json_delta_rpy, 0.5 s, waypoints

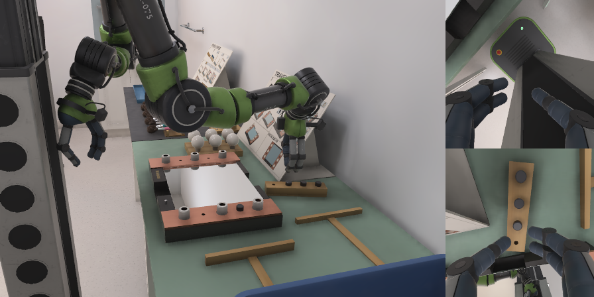R 537 -26 92, -2 -3 -100, -11 -99 3, 23, tips 0 -21 145, 12 20 147, -12 20 146. L 8 2 151, 4 0 -100, -75 -66 -3, 33, tips 0 25 145, 12 -24 147, -12 -24 146. Base. Camera 90 -871 505, 27 89 -37, 96 -28 3

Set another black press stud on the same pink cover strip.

{"right": {"position": {"x": 2.6, "y": 4.1, "z": -49.3}, "rotation": {"roll": 0.9, "pitch": -1.0, "yaw": 0.3}, "grip": 0.19, "thumb": {"thumb_x": 0.0, "thumb_y": -0.6, "thumb_z": 0.2}, "index": {"index_x": 0.0, "index_y": 0.1, "index_z": -0.1}, "middle": {"middle_x": 0.0, "middle_y": 0.1, "middle_z": -0.1}}, "left": {"position": {"x": -0.1, "y": -0.2, "z": -0.1}, "rotation": {"roll": 0.1, "pitch": 0.0, "yaw": 0.0}, "thumb": {"thumb_x": 0.0, "thumb_y": 0.1, "thumb_z": 0.0}, "index": {"index_x": 0.0, "index_y": -0.6, "index_z": -0.1}, "middle": {"middle_x": 0.0, "middle_y": -0.1, "middle_z": -0.1}}}
